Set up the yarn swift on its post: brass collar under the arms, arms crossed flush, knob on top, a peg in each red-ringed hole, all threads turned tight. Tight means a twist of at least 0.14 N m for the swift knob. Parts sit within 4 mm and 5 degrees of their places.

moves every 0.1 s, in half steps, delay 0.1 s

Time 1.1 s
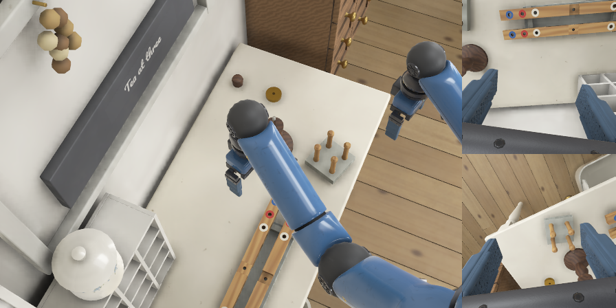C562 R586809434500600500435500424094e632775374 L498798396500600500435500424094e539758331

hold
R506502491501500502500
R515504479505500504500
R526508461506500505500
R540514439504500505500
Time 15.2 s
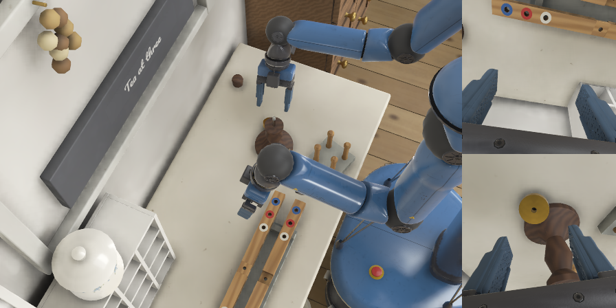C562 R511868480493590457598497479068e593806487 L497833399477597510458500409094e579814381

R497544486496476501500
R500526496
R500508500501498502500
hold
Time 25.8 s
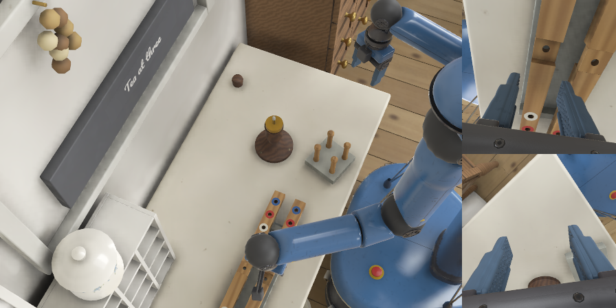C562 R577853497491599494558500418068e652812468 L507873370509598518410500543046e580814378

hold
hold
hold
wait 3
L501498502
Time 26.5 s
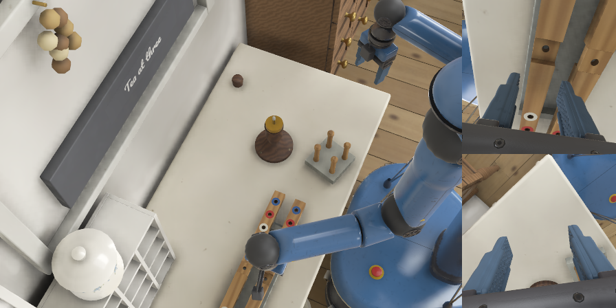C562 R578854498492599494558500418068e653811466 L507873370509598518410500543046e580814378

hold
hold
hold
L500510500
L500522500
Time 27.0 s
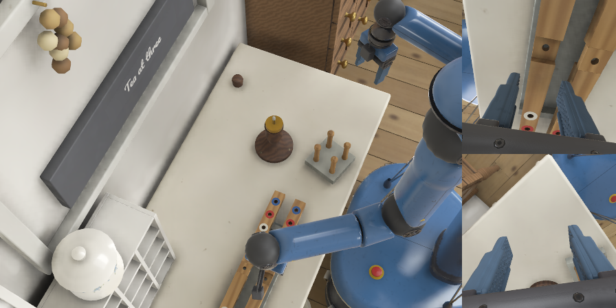C562 R578854498492599494558500418068e653811466 L507873370509598518410500543046e580814378

L500530500
L500534500
L500528500
L500518500
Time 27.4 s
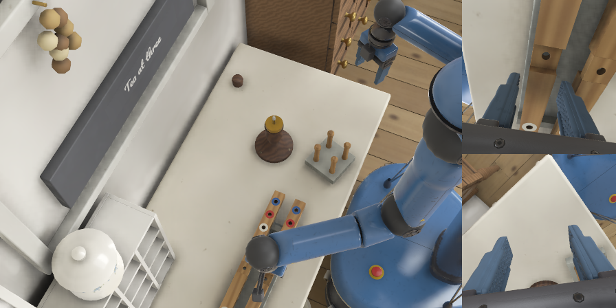C562 R578854498492599494558500418068e653811466 L507879370509598518410500543046e580814378

L500510500
hold
hold
L500498500500500500473
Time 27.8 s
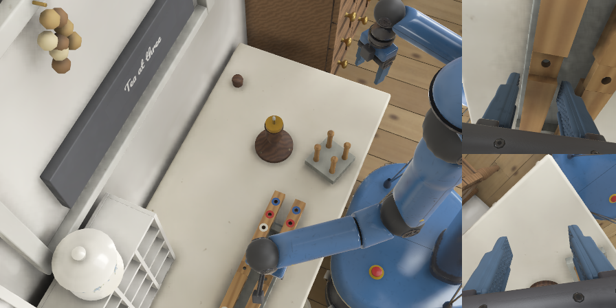C562 R578854498492599494558500418068e653811466 L507882370509598518410500543046e579814378

hold
hold
hold
hold
hold
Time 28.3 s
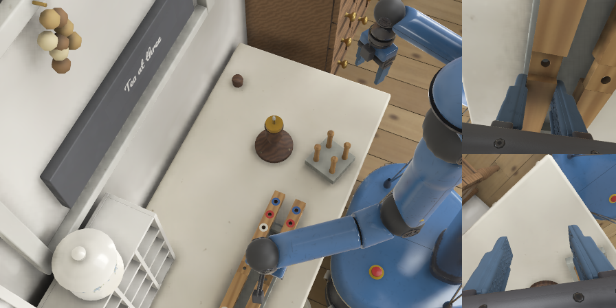C562 R578854498492599494558500418068e653811466 L507881370509598518410500543030e579814378

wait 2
L500476500
L500450506
L503436535500504500500
L505432569500508500500
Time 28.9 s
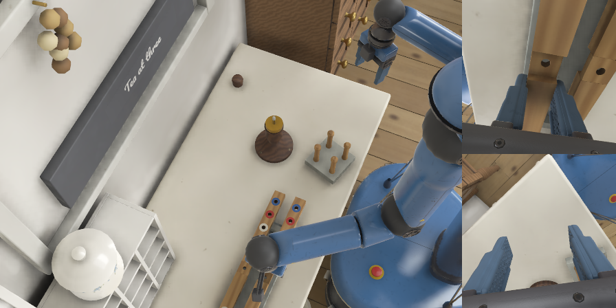C562 R578854498492600494558500418068e653811466 L507876370508598518410500543029e580814378

L505434597500510500500
L504442612500512500500
L505448620502512499500
L506448622502512499500
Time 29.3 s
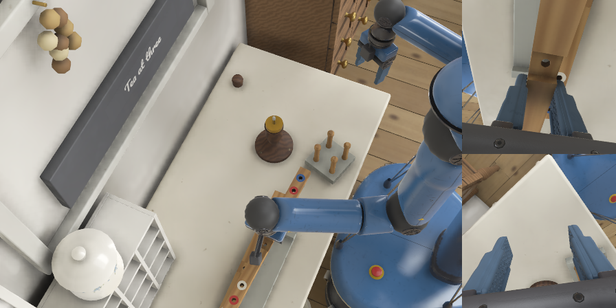C562 R578854498492600494558500418068e653811466 L508862390509598516413500549029e582815380

L505448620503512503500
L504448623505512507500
L503446625507512508500
L503446625507512508500
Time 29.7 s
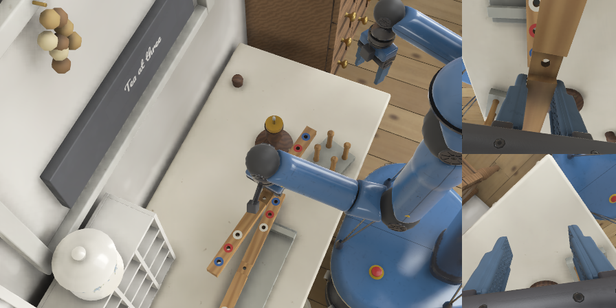C562 R578854498492600494558500418068e653811466 L509851416508598517418497557029e578814382

L504448625509512507500
L503448625509512507500
L502450623508512505500
L504458623505514502500
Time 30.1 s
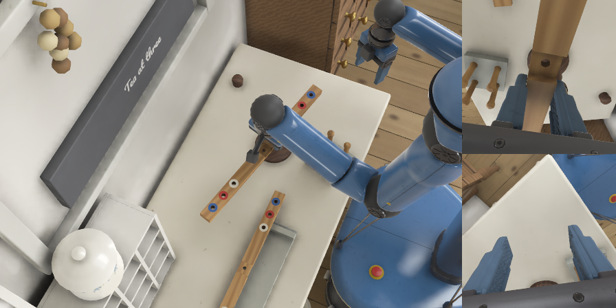C562 R578854498492600494558500418068e653811466 L510840443504598522423489563029e570813390

L506486613499512496500
L506516596490510491500
L504538556487506488500
L503544520489502489500
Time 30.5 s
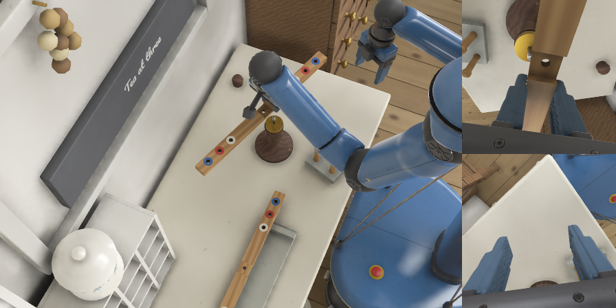C562 R578854498492600494558500418068e653811466 L511837467509598519429493570029e560808404

L501530504
L500508500
R502498499 L499498498498500501500
hold
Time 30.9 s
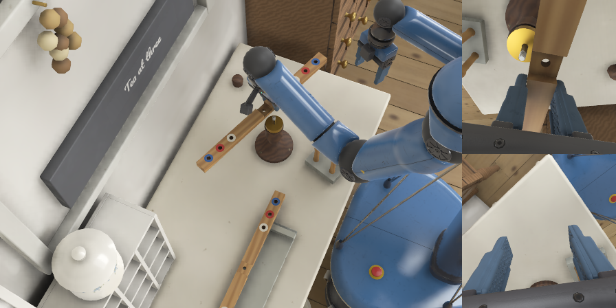C562 R578854498492600494558500418068e653811466 L512844470514598515430500571029e558806407

hold
L507500497
L515500494
L521502494
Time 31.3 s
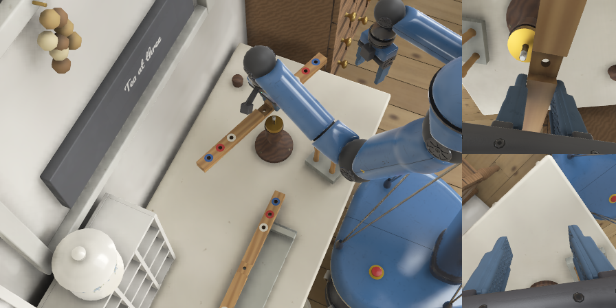C562 R578854499492599494558500418068e653811466 L512844470514598514430500571029e559806407

L523504493
L521504492
L515504494
L509504496
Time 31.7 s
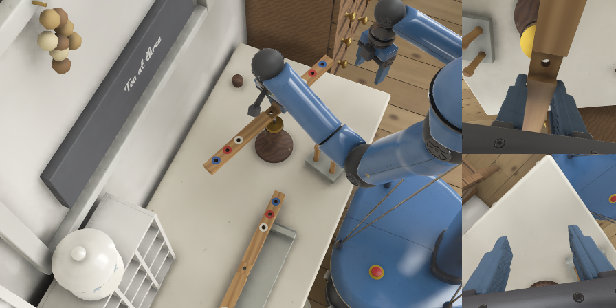C562 R578854498492599494558500418068e653811466 L517845468514598514430500571029e562808404

L506504498
L502506499
L500510500
L500512500
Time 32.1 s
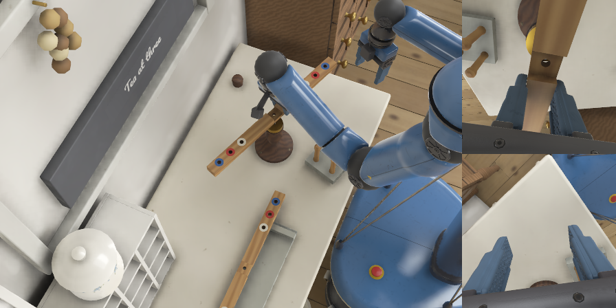C562 R578854498492599494558500418068e653811466 L518846468514598514430500571029e563809403

L500512500
L500512500
L502510499
L502506499
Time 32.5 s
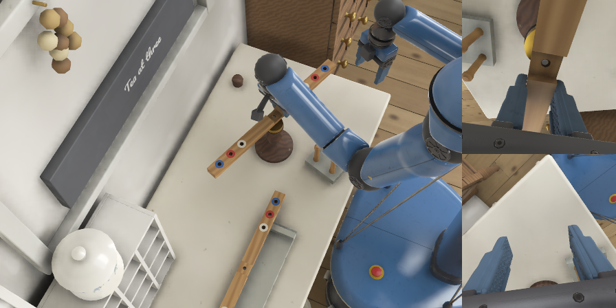C562 R578854498492599494558500418068e653811466 L518849468514598514430500571029e563809403

hold
hold
L500502500
L498500501
hold
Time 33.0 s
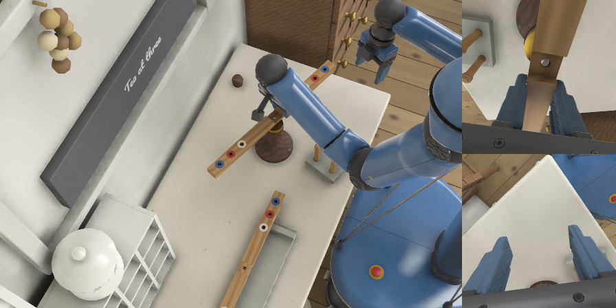C562 R578854498492599494558500418068e653811466 L518849468514598514430500571029e564809403

L499500498
hold
L501500497
L504500499
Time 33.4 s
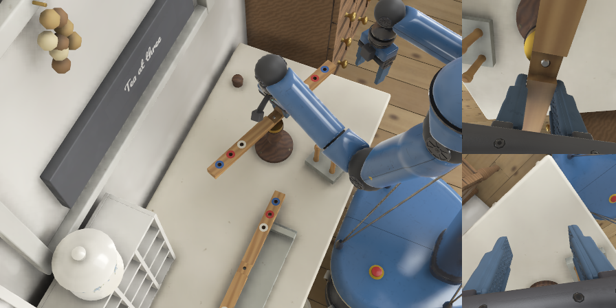C562 R578854498492599494558500418068e653811466 L518849468514598514430500571029e563809403

hold
L501498504
hold
L499498503
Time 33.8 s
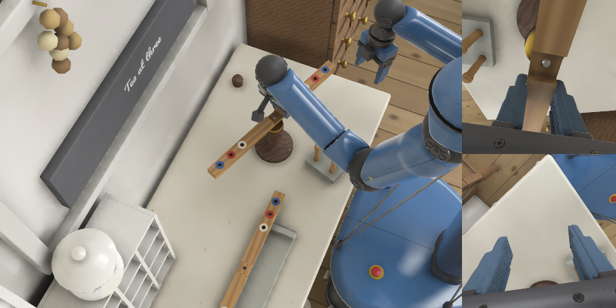C562 R578854498492600494558500418068e653811466 L518850468514598514430500571029e564809403

L497498503
L498498501
L500498500
hold
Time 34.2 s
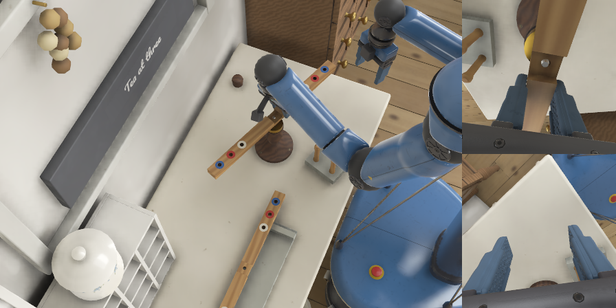C562 R578854498492599494558500418068e653811466 L518850468514598514430500571029e563809403

L500500500
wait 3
L500512500
L500522500
L500522500
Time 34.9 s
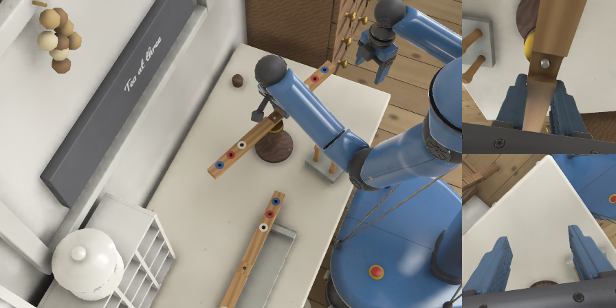C562 R578854498492599494558500418068e653811466 L518851468514598514430500571029e564809403

L500514500
hold
L500500500
hold
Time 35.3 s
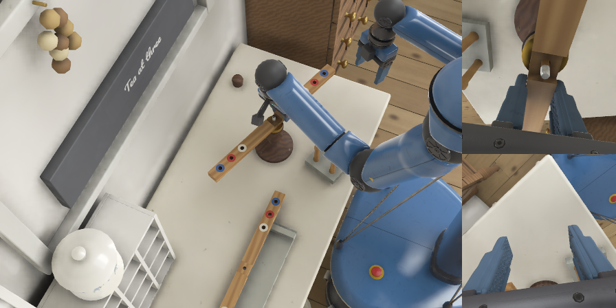C562 R578854498492599494558500418068e653811466 L518854468514598514430500571029e564809402

hold
L500500500500500500517
hold
hold
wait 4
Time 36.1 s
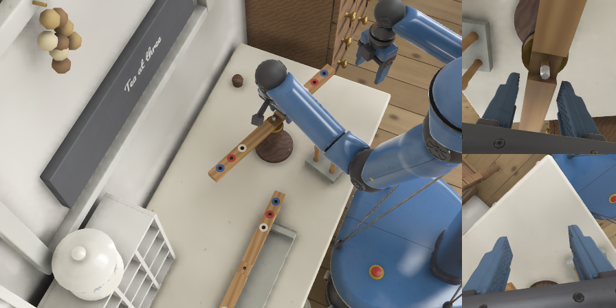C562 R578854498492599494558500418068e653811466 L518855468514598514430500571046e564809402

hold
L502478499
L500454496
L493440481503498503500
L486440458507494506500
